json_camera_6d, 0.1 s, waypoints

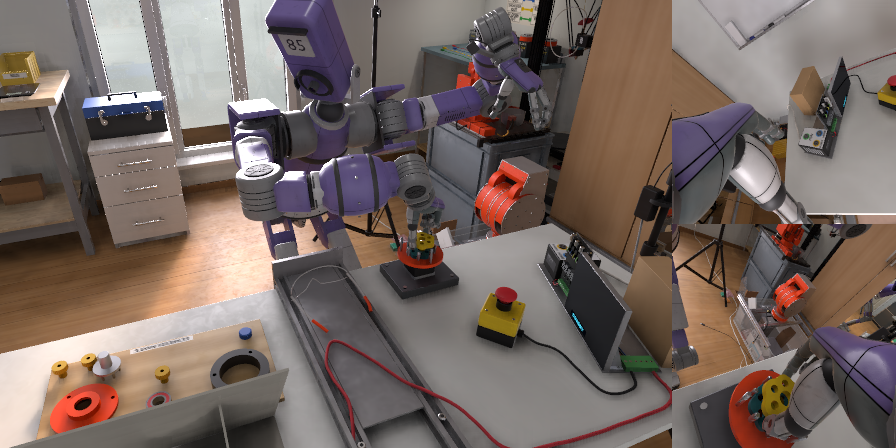R 194 30 1088, 1 86 51, 56 -43 71, 33, tips 15 13 125, 15 78 125, 6 45 63, -10 43 56. L 431 -251 1130, 1 86 50, -69 -36 63, 96, tips 15 12 123, 21 -106 124, 4 -106 125, -13 -107 122. Base. Camera 688, -1 -87 -50
{"right": {"position": [0.194, 0.030, 1.088], "rotation": [-0.829, -0.273, 0.489, 0.560, -0.426, 0.711], "gripper": 0.033, "thumb": [0.015, 0.013, 0.125], "index": [0.015, 0.078, 0.125], "middle": [0.006, 0.045, 0.063], "ring": [-0.010, 0.043, 0.056]}, "left": {"position": [0.431, -0.251, 1.130], "rotation": [-0.720, 0.354, -0.597, -0.694, -0.357, 0.625], "gripper": 0.096, "thumb": [0.015, 0.012, 0.123], "index": [0.021, -0.106, 0.124], "middle": [0.004, -0.106, 0.125], "ring": [-0.013, -0.107, 0.122]}, "base": [0.000, 0.000, 0.000]}

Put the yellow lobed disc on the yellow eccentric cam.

{"right": {"position": [0.193, 0.032, 1.090], "rotation": [-0.835, -0.269, 0.479, 0.550, -0.425, 0.719], "gripper": 0.018, "thumb": [0.016, 0.027, 0.123], "index": [0.016, 0.065, 0.124], "middle": [0.006, 0.045, 0.063], "ring": [-0.010, 0.043, 0.056]}, "left": {"position": [0.430, -0.251, 1.130], "rotation": [-0.722, 0.355, -0.594, -0.692, -0.358, 0.627], "gripper": 0.096, "thumb": [0.015, 0.012, 0.123], "index": [0.021, -0.106, 0.124], "middle": [0.004, -0.106, 0.125], "ring": [-0.013, -0.107, 0.122]}, "base": [0.000, -0.001, -0.001]}
